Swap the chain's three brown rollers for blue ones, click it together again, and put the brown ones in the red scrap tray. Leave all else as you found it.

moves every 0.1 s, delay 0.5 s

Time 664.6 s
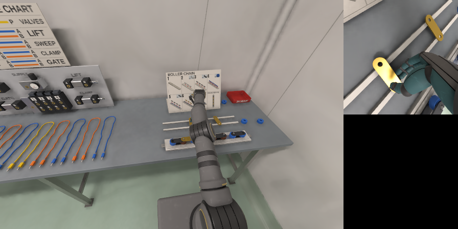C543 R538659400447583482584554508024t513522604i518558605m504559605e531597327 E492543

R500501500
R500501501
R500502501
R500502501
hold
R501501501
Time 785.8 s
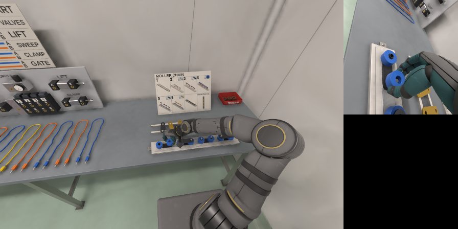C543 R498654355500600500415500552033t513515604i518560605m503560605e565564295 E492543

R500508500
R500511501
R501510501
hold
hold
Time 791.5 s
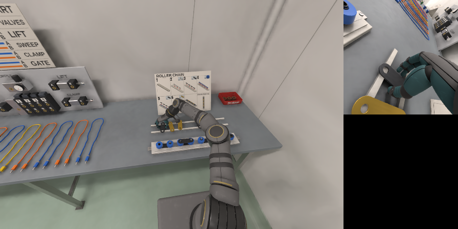C543 R485663392500600500400500499037t513515604i518564605m503564605e548604327 E492543

R500501499
hold
R501500500
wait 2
Rt500505500i500496500m500495500
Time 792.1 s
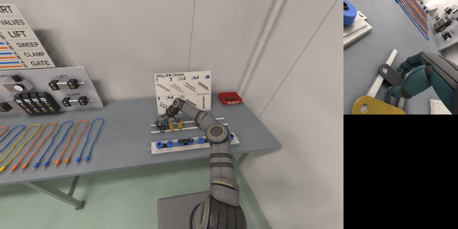C543 R485663392500600500400500499037t513515604i518564605m503564605e548604327 E492543

hold
Ri500496500m500495500
Rt500504500i500496500m500495500
Rt500504500i500496500m500495500
Rt500499500m500499500
Rt500502499i500499500m500499499
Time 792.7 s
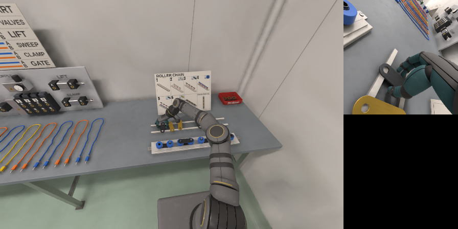C543 R485663392500600500400500499035t513515604i518563605m503563605e548604327 E492543

Rt500508498i500497499m500498499
Rt501514497i500494499m501496499
Rt501514497i500493498
Ri499492498m500495498
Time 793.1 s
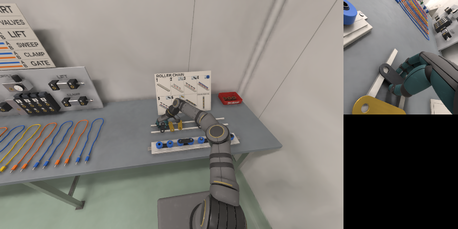C543 R485663392500600500400500499026t513519605i518558605m503558606e548604327 E492543

Rt501513497m500494498
hold
Ri500492498
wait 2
R500490500
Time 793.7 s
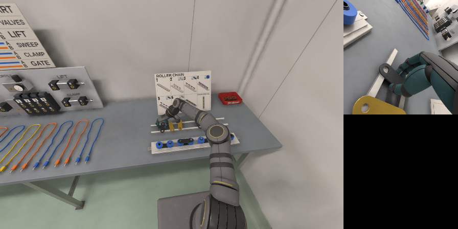C543 R485663392500600500400500499024t513521604i518558605m504558605e548604327 E492543

R500478499
R500463495500501500500
R501455489500505500500
R501461484500518500500
R500475480500532500500t500512497i500493498
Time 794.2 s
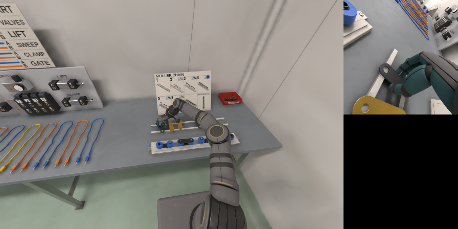C543 R485662392500600500400500499024t513520604i518557605m503557605e548604327 E492543

R499489476499541500500e520446467
R499495473499544500500e504440462
R499499470499545500500
R500501468500545500500
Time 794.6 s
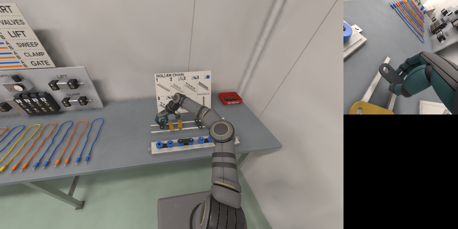C543 R485649389500600501400500506024t513520604i518557605m503557605e552594324 E492543

R500502467500543500500
R500500468500541500500
R500499472500539501500e443471453
R499500477500537501500
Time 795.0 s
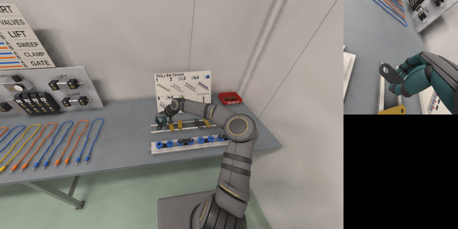C543 R484646380501600500417501556024t513520604i518557605m503557605e555573311 E492543

R500503483500530500500
R500505489500521499500
R500505495501512499500
hold
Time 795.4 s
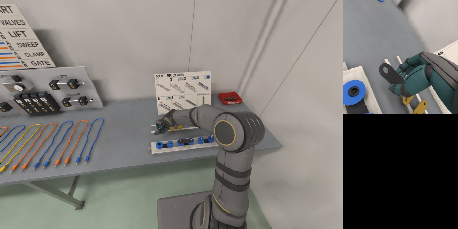C543 R485647368500600500456501590024t513520604i518557605m503557605e534555293 E492543

hold
hold
hold
hold
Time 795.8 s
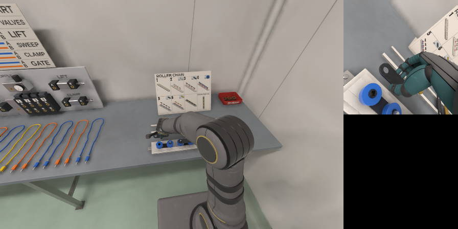C543 R485649363500600500484500599024t513520604i518557605m503557605e526553287 E492543

hold
R500500500
Rt502512498m500495499
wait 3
R501500500
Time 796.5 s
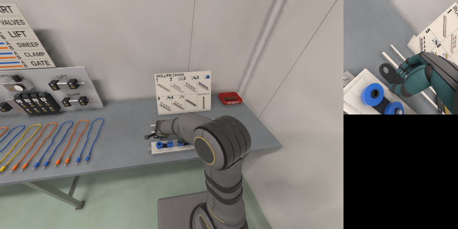C543 R485649363500600500486500599024t513520604i518557605m503557605e525553287 E492543

R505501495
R509503488
R514504482
R515505480500499500500
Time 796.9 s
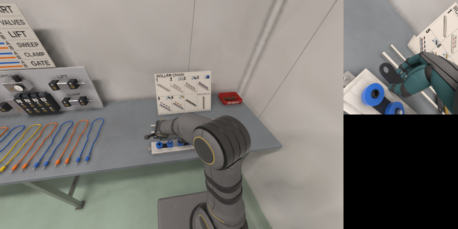C543 R484649363500600500486500599024t514520605i518557605m503557606e525553287 E492543

R512508484t500512497
R507510491
R503512496
R502511499
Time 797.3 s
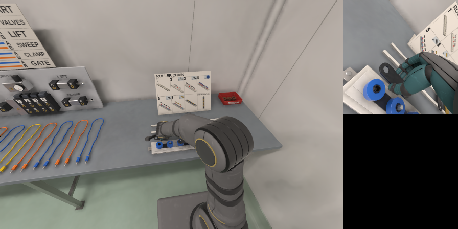C543 R486650360500600500485500599024t514520605i518557605m503557606e526553285 E492543

R501508501
hold
hold
R499501500
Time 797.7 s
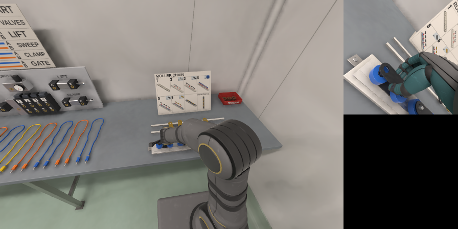C543 R490653355500600501484499599024t514520605i518557605m503557606e526552282 E492543

hold
R500501499
R501501499
R502501500
hold
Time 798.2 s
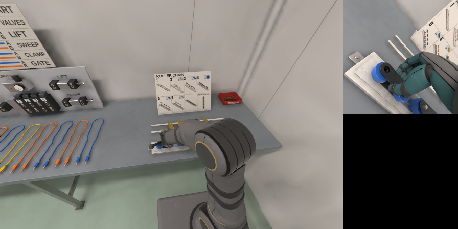C543 R490655355500600500485500599024t514520605i518557605m503557606e525552283 E492543

R502501501
R500500502
hold
hold
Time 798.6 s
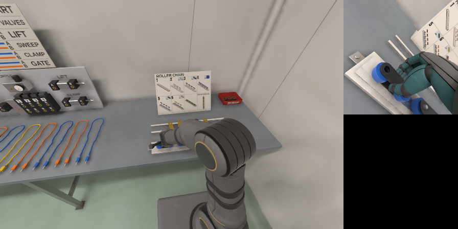C543 R490655355500600501485499599024t513520605i518557605m503557606e525552283 E492543

R500500500
hold
hold
hold
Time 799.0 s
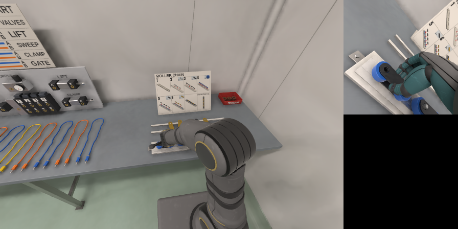C543 R490656355500600500485500599024t514520605i518557605m503557606e525552283 E492543

Rt500506498i500497499m500498499
Rt501500500i500499500m500499500
Rt500499500i500501500m500501500
Rt500498500i500502500m500502500
Rt500498500i500502500m500503500
Rt500497500i500503500m500503500
Rt500495500i500506500m500507500
hold
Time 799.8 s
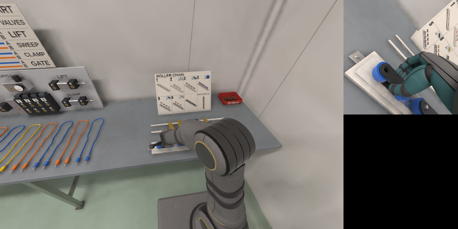C543 R490656355500600500485500599028t514518605i518559605m503558606e525552283 E492543

Rt499497500
hold
hold
hold
hold
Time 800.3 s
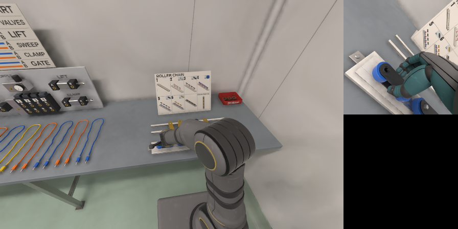C543 R490656355500600500485500599037t513514605i518564605m503564606e525552283 E492543

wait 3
R502489501t500501500i499499501m500498500
R505480503500502500500
R516474512500511500500i500499500
R530476522499523500500t500501500
R544484534499534500500
R553492540500540500500
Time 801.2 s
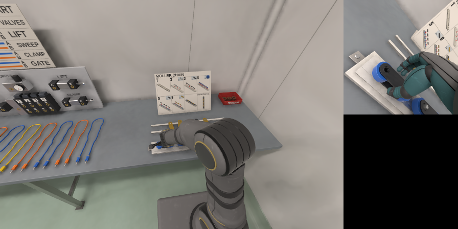C543 R490656355500600500484500599040t513513605i518565605m503566606e525552283 E492543

R558499544500544500500
R560500545500545500500
R560500546500545500500
R561500546501545499500
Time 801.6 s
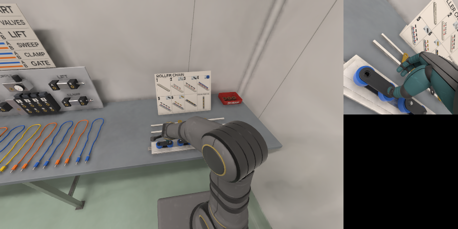C543 R499647362500600500508500600038t513514605i518564605m503564606e528551281 E492543

R561500545501545499500
R560502544501544499500
R553508539500540499500
R543516532500534499500
